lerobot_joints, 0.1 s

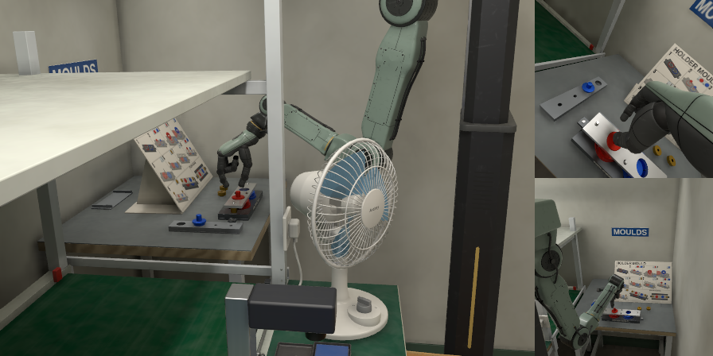R joints 16 7 109 24 -85 -32, 588 -37 902, 1 5 -100, 93 37 3, 14, tips 19 33 148, 21 79 150, 8 53 81, -13 50 72. Torso joints 697. Base. Camera -59 1437 1371, 33 -90 -27, -94 -33 -3
{"j1.pos": 15.6, "j2.pos": 7.3, "j3.pos": 108.5, "j4.pos": 23.9, "j5.pos": -84.8, "j6.pos": -31.9, "grip.pos": 12, "thumb_x.pos": 19.2, "thumb_y.pos": 32.7, "thumb_z.pos": 148.5, "index_x.pos": 21.0, "index_y.pos": 79.1, "index_z.pos": 150.2, "middle_x.pos": 8.4, "middle_y.pos": 52.6, "middle_z.pos": 80.5, "ring_x.pos": -13.3, "ring_y.pos": 49.8, "ring_z.pos": 72.1, "t1.pos": 696.8, "forward.pos": 0.0, "left.pos": 0.0, "turn_left.pos": 0.0}

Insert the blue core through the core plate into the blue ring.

{"j1.pos": 9.2, "j2.pos": 7.7, "j3.pos": 109.3, "j4.pos": 20.1, "j5.pos": -83.3, "j6.pos": -26.5, "grip.pos": 13, "thumb_x.pos": 19.4, "thumb_y.pos": 31.6, "thumb_z.pos": 148.5, "index_x.pos": 20.9, "index_y.pos": 79.8, "index_z.pos": 150.2, "middle_x.pos": 8.4, "middle_y.pos": 52.6, "middle_z.pos": 83.5, "ring_x.pos": -13.3, "ring_y.pos": 48.8, "ring_z.pos": 78.1, "t1.pos": 696.8, "forward.pos": 0.1, "left.pos": 0.0, "turn_left.pos": 0.0}
